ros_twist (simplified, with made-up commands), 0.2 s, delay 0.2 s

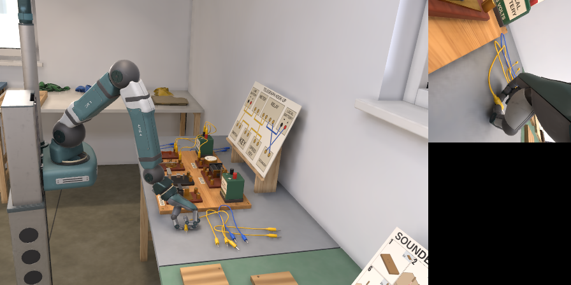R 419 -338 -1, -8 -42 -90, 97 -23 3, 2, tips 17 33 106, 18 57 108, 6 44 71. Base. Camera 0 -1443 755, 39 86 -33, 92 -39 7

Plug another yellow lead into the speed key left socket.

twist: {linear: {x: 0.006, y: -0.007, z: 0.004}, angular: {x: -0.33, y: 0.04, z: 0.27}}
gripper: {position: 0.002}
thumb: {thumb_x: 0.000, thumb_y: 0.000, thumb_z: 0.000}
index: {index_x: 0.000, index_y: 0.007, index_z: -0.002}
middle: {middle_x: 0.000, middle_y: 0.000, middle_z: 0.000}
cmd_vel: {linear: {x: 0.000, y: 0.000}, angular: {z: 0.00}}
